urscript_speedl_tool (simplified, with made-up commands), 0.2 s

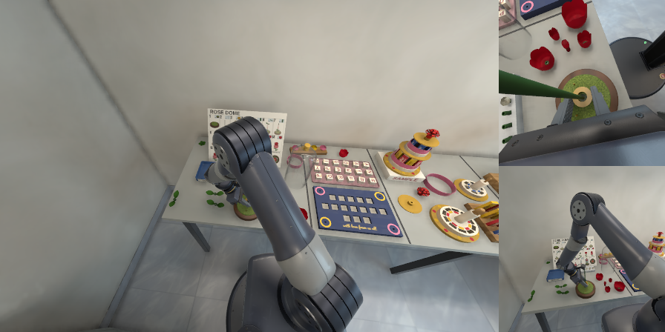R -3 711 384, 56 83 -6, -11 0 -99, 35. Base. Head 6 50. Camera 779, 0 77 64, 100 0 0

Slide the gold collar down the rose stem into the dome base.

speedl(in_tool([-0.010, 0.004, 0.020, 0.00, 0.00, 0.00]), a=5)
rq_move(178)
set_base([0.000, 0.000, 0.00])
set_head([0.00, 0.00])
